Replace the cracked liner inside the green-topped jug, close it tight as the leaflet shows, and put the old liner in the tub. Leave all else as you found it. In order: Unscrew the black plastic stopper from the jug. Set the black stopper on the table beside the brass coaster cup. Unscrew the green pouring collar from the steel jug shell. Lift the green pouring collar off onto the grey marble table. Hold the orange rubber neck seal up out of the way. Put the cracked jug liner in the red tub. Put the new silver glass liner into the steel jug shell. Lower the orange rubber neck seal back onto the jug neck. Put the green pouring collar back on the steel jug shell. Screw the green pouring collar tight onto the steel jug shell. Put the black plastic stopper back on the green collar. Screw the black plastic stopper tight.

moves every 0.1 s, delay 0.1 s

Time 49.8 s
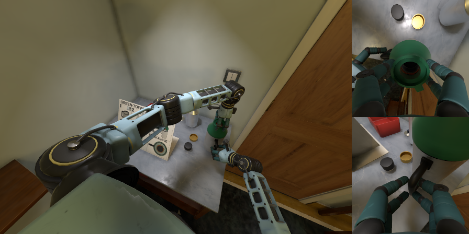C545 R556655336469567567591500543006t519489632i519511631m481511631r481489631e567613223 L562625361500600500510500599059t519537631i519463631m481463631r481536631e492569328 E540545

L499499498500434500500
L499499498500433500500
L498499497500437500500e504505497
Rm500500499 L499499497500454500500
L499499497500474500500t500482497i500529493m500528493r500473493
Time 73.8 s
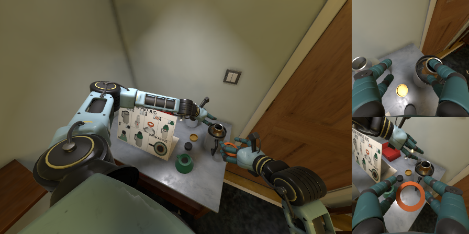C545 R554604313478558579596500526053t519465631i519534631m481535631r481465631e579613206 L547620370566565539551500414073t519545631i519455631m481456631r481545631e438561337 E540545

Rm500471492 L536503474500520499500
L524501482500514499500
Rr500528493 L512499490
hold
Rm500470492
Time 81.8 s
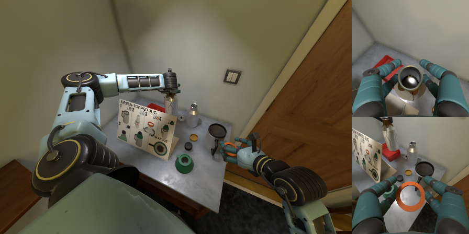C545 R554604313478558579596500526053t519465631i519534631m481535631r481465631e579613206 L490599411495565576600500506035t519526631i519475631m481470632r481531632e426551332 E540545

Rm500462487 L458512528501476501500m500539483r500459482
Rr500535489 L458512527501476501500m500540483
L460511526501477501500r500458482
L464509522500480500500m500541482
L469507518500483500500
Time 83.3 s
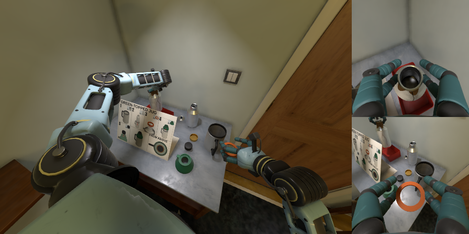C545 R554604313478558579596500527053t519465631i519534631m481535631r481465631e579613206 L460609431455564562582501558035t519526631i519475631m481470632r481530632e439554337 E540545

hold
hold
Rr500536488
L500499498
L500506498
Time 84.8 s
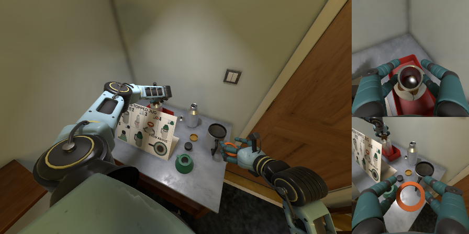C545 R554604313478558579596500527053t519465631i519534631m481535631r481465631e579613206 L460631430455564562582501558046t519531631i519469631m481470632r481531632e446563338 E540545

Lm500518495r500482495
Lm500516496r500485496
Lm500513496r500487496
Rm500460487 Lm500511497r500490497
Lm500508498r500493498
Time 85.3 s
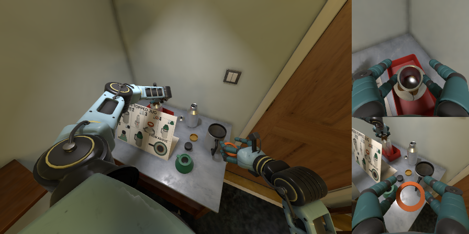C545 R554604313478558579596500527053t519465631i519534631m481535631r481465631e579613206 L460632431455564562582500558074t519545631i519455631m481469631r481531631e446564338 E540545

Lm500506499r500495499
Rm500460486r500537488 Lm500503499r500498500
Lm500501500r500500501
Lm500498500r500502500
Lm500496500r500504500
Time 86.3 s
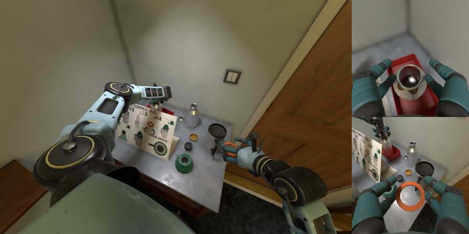C545 R554604313478558579596500527053t519465631i519534631m481535631r481465631e579613206 L460632430455564562582501558074t519545631i519455631m481460631r481541631e446564338 E540545

Lt500502500i500497500m500495500r500505500
hold
Lt500502500
hold
hold
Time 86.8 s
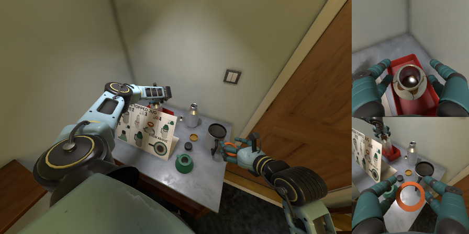C545 R554604313478558579596500527053t519465631i519534631m481535631r481465631e579613206 L460632430455564562582501558078t519547631i519453631m481454631r481547631e446564338 E540545

hold
hold
Rm500461486r500537487
L500498498
hold
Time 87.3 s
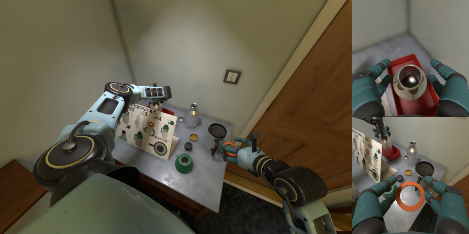C545 R554604313478558579596500527053t519465631i519534631m481535631r481465631e579613206 L460632430455564562582501558078t519547631i519453631m481453631r481547631e446564338 E540545

hold
L500498498
Rr500538487 Le505497502
hold
L501495497500501500500
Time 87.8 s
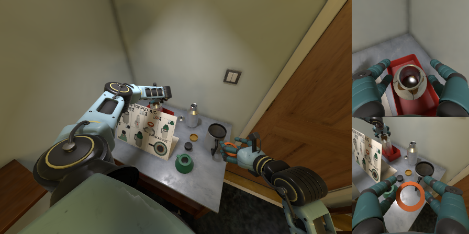C545 R554604313478558579596500527053t519465631i519534631m481535631r481465631e579613206 L460632430455564562582501558078t519547631i519453631m481453631r481547631e446563338 E540545

L504485492500506500500
L511475488499511500500
L523473484498517499500
L537477482498521499500
L550485482498523500500
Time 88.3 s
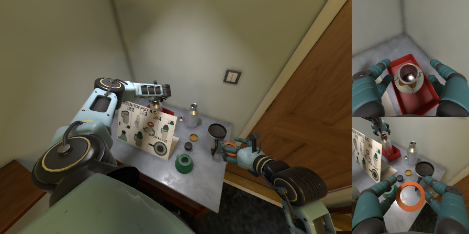C545 R554604313478557579596500527053t519465631i519534631m481535631r481465631e579613206 L464626427462565566587501549078t519547631i519453631m481453631r481547631e439558337 E540545

L558492483498524500500
L562496484498524500500
L562497484498525499500
L561497483498524499500
L561498483498524499500
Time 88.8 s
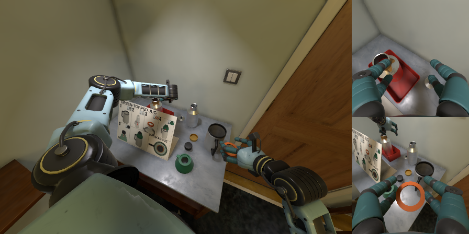C545 R554604313478558579596500527053t519465631i519534631m481535631r481465631e579613206 L488622421487567573599502515079t519547631i519453631m481453631r481547631e438556337 E540545

L561499483498525499500
L561500484498525499500e521499505
L561502484498525499500e524499505
L559503485498523499500
L552504486498521499500
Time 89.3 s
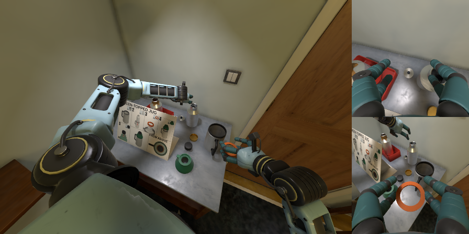C545 R554604313478558579596500526053t519465631i519534631m481535631r481465631e579613206 L515622415514569571598501479079t519547631i519452631m481453631r481547631e446556339 E540545

L540504489498516499500
L524502493499510500500
hold
L502499498
L500499498
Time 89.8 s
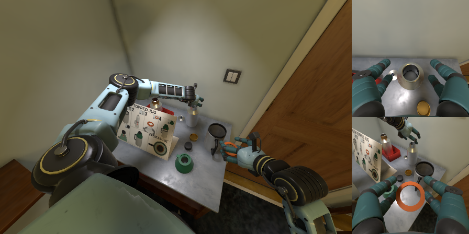C545 R554603313478558579596500526053t519465631i519534631m481535631r481465631e579613206 L531623411529571564591500459079t519547631i519452631m481453631r481547631e453556340 E540545

hold
Rr500539487
hold
hold
L501507502t500494500i500505500m500506500r500494500
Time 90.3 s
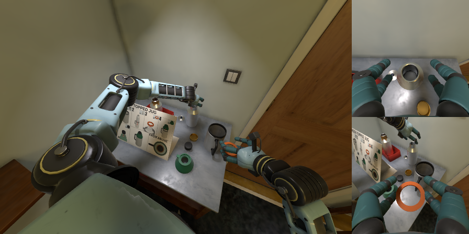C545 R554603313478558579596500527053t519465631i519534631m481535631r481465631e579613206 L531623411529571564591500459079t519547631i519452631m481453631r481547631e453556340 E540545

L503514505
L504518506500500499500i500505500
L504517505t500497500i500505500m500505500r500495500
L503516504t500491500i500513500m500513500r500487500
L502514504t500494500i500506500m500506500r500494500
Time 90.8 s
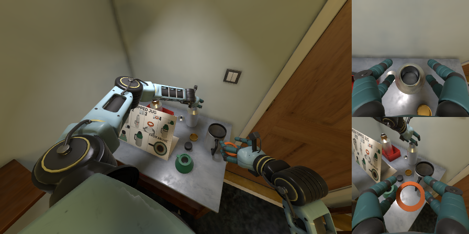C545 R554603313478558579596500526053t519465631i519534631m481535631r481465631e579613206 L532629413530571564591499459068t519541631i519457631m481459631r481542631e456559340 E540545

L502510502t500488500i500512500m500512500r500488500
L501505501t500496500i500505500m500505500r500495500
Lt500489498i500518497m500518497r500483497
Lt500483495i500528491m500529491r500471491
Lt500478493i500534487m500537486r500463486
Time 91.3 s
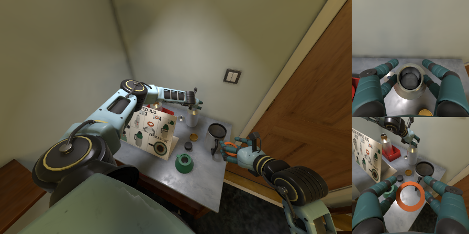C545 R554603313478557579596500527053t519465631i519534631m481535631r481465631e579613207 L533633415530571564591499459043t519530631i519470631m481468631r481532631e459562339 E540545

Lt500485495i500523490m500535487r500466487
Lt500510504i500483506m500504500r500496500
Lm500505500r500495500
L500498498t500514505m500506500
L500496499m500508500r500493500
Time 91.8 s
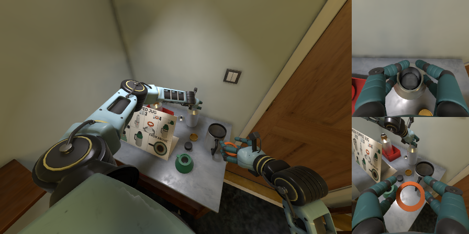C545 R554603313478557579596500527053t519465631i519534631m481535631r481465631e579613207 L533633415530571564591499459020t519521630i519485628m481468631r481531631e460562339 E540545

L500493499m500509500r500492500
L500490499m500510499r500491499
L500487498m500510499r500490499
L499485498m500511498r500489498
Lm500512498r500488498
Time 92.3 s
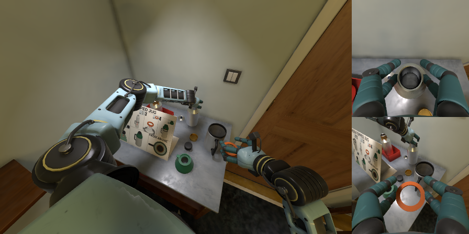C545 R554603313478558579596500527053t519465631i519534631m481535631r481465631e579613206 L533631415530571564591499459037t519527631i519473631m481469632r481532632e458561339 E540545

Lm500513498r500487498
L500497498m500513497r500487497
Lm500514497r500486497
Lm500515497r500485497
Lm500515496r500484496
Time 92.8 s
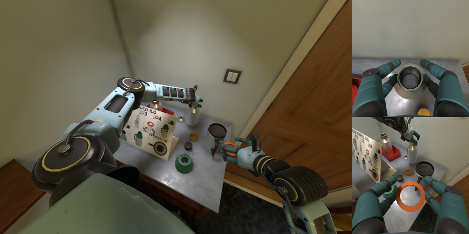C545 R554603313478558579596500527053t519465631i519534631m481535631r481465631e579613206 L533629415530571564591499459037t519527631i519473631m481469632r481531632e458560339 E540545

Lm500516496
Lm500517496r500483496
Lm500518495r500482495
hold
Lm500519495r500481495
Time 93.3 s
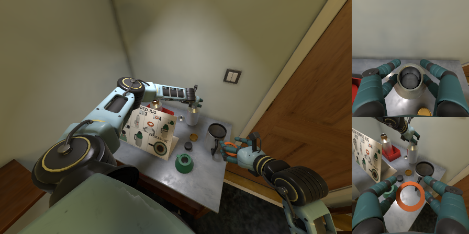C545 R554603313478558579596500527053t519465631i519534631m481535631r481465631e579613206 L533629415530571564591499459037t519527631i519473631m481469632r481531632e458560339 E540545

Lm500520495
Lm500520494r500480494
Lm500521494r500479494
L500495497m500522494
L500491497r500478494
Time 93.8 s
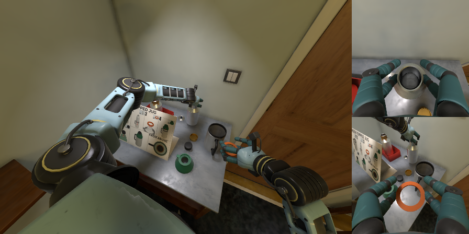C545 R554603313478558579596500527053t519465631i519534631m481535631r481465631e579613206 L533629415530571564591499459037t519527631i519473631m481469631r481531631e458560339 E540545

L502483495501502500500m500523494r500477494
L503476492500504500500m500524493r500477493
L505467488500506500500r500476493e491483501
L507459484500509500500m500525493r500475493
L511452479500512500500m500526492
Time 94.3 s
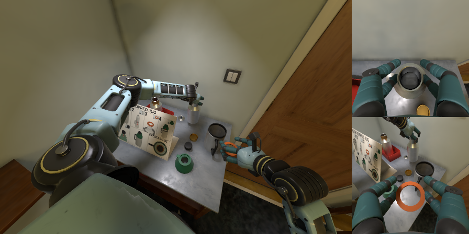C545 R554604313478558579596500527053t519465631i519534631m481535631r481465631e579613206 L534622413532570563589499455037t519527631i519473631m481469631r481531631e455556339 E540545

L513448474500515501500r500474492
L515445470500517500500m500527492
L517445468500518500500r500473492
L518447466500519500500m500528491r500472491
L520449464500519500500m500529491
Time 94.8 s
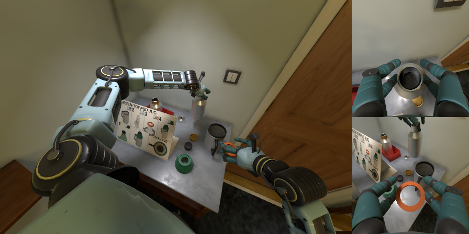C545 R554604313478558579596500527053t519465631i519534631m481535631r481465631e579613206 L540601403545570555578500437037t519527631i519473631m481469631r481531631e447548339 E540545

L522455461500520500500r500471491
L524460457500521500500m500530490r500471490e500486498
L526470453499522500500r500470490
L528479451499521500500m500531490r500469490
L528489450500520500500m500531489r500469489
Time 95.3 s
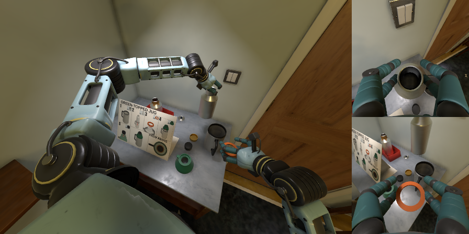C545 R554604313478558579596500527053t519465631i519534631m481535631r481465631e579613206 L550583386559570540556500417037t519527631i519473631m481469631r481531631e445542338 E540545

L528497451500519500500m500532489r500468489
L525503456500516500500m500533489
L521506462500514500500m500533488r500467488
L515506472500510500500m500534488
L510504479499507500500r500466488
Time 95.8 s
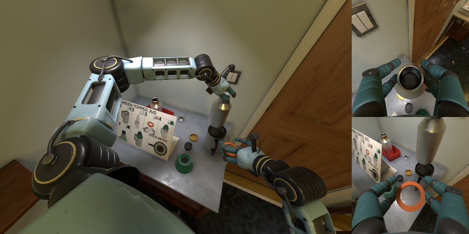C545 R554604313478558579596500527053t519465631i519534631m481535631r481465631e579613206 L561581367567570524533500406037t519527631i519473631m481470631r481531631e449542338 E540545

L506502487m500535487r500465487
L502500493500502500500
Lr500464487
Lm500536486r500464486
Lr500463486
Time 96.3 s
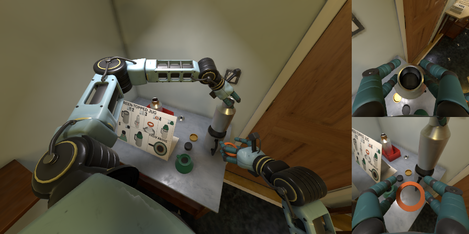C545 R554604313478558579596500527053t519465631i519534631m481535631r481465631e579613206 L564583361568570519527500404037t519527631i519473631m481470631r481531631e450543339 E540545

Lm500537486
L500499498m500538485r500462485
hold
L500503498m500539484
L499508498r500461484
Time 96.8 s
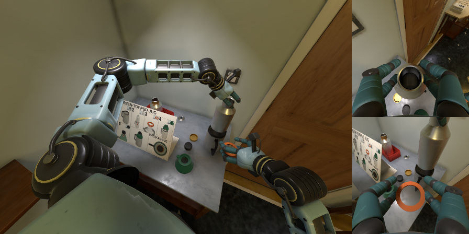C545 R554604313478558579596500527053t519465631i519534631m481535631r481465631e579613206 L564583361568570519527500404037t519527631i519473631m481470631r481530631e450543339 E540545

L499513498
L499515498m500540483r500460483e500501500
L499518498e503504501
L499520498m500541483r500459483e502506501
L499529498e502509501
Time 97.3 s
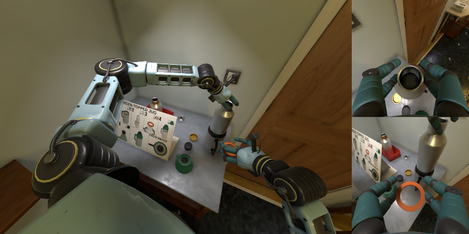C545 R554604313478558579596500527053t519465631i519534631m481535631r481465631e579613206 L564589361569570519527500404037t519527631i519473631m481470631r481530631e451544339 E540545

L499538498
L499547499
L500552499
L500554498
L499554498
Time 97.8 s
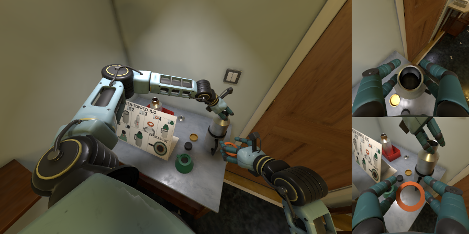C545 R554604313478558579596500526053t519465631i519534631m481535631r481465631e579613206 L564606362568570519527500404037t519527631i519473631m481470631r481530631e452549340 E540545

L499550498
L499543498
L499533498
L499522498t500503500i500497500m500538484r500461484
L499512498t500515500i500485500m500528490r500472490
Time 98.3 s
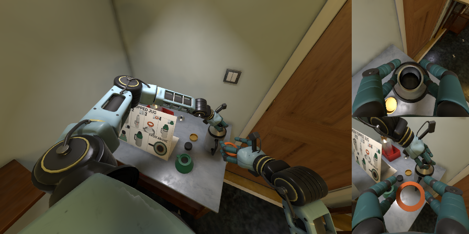C545 R554604313478558579596500526053t519465631i519534631m481535631r481465631e579613206 L564627362569570519526500404037t519527631i519473631m481470631r481530631e456559340 E540545

L499505498t500508500i500494500m500533487r500467487
Lt500512500i500488500m500525492r500475492
Lt500510500i500489500m500519495r500481495
Lt500509500m500517495r500484495
L500500499m500514496r500486496
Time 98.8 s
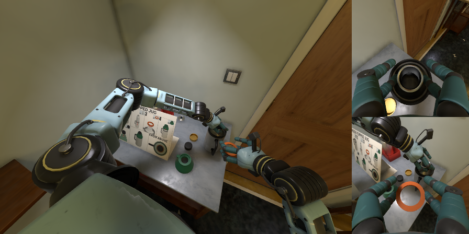C545 R554604313478557579596500527053t519465631i519534631m481535631r481465631e579613206 L564630362569570519527500404064t519541631i519461632m481469631r481530631e457561340 E540545

Lm500512497r500489497
Lm500509498r500492498
Lm500506499r500495499
Lm500504499r500497499
Lm500501500r500499500
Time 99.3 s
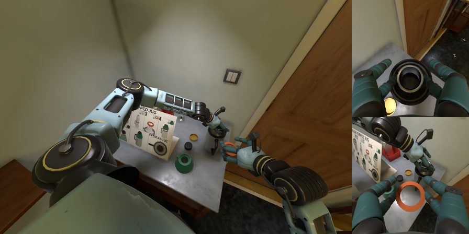C545 R554604313478557579596500527053t519465631i519534631m481535631r481465631e579613206 L564630362568570519527500404075t519546631i519454632m481468631r481531631e457561340 E540545

Lm500498500r500502500
Lm500496500r500505501
Lm500494500r500507501
Lm500491500r500510500
Lm500490500r500510500
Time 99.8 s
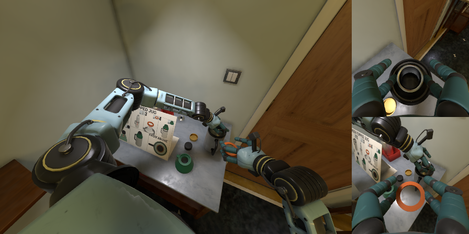C545 R554604313478557579596500527053t519465631i519534631m481535631r481465631e579613206 L564630362568570519527500404075t519546631i519454632m481465631r481536631e457561340 E540545

Lm500492500
Lr500505500
Lm500497500
hold
hold
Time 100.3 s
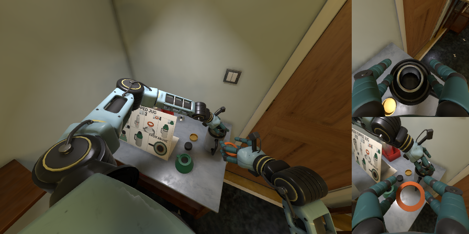C545 R554604313478557579596500527053t519465631i519534631m481535631r481465631e579613206 L564630362568570519527500404075t519546631i519454632m481455631r481545631e457561340 E540545

L497492497497495501500
L494484496495489502500
L491479495492483502500e495490501
L488480493491481503500e493492500
L486486490491480503500e494494500
